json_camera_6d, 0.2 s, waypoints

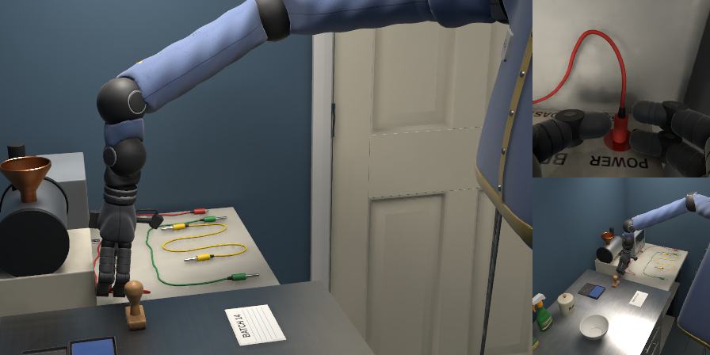R -298 211 1512, -16 95 25, 25 29 -93, 17, tips 0 -21 158, 15 19 159, -15 19 159. Base. Camera 710, -1 -95 -31
{"arm": {"position": [-0.298, 0.211, 1.512], "rotation": [0.956, 0.087, 0.281, 0.245, 0.289, -0.925], "gripper": 0.017, "thumb": [0.000, -0.021, 0.158], "index": [0.015, 0.019, 0.159], "middle": [-0.015, 0.019, 0.159]}, "base": [0.000, 0.000, 0.000]}

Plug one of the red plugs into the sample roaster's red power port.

{"arm": {"position": [-0.298, 0.211, 1.512], "rotation": [0.956, 0.086, 0.280, 0.245, 0.289, -0.926], "gripper": 0.026, "thumb": [0.000, -0.025, 0.158], "index": [0.015, 0.023, 0.160], "middle": [-0.015, 0.024, 0.160]}, "base": [0.000, 0.000, 0.000]}
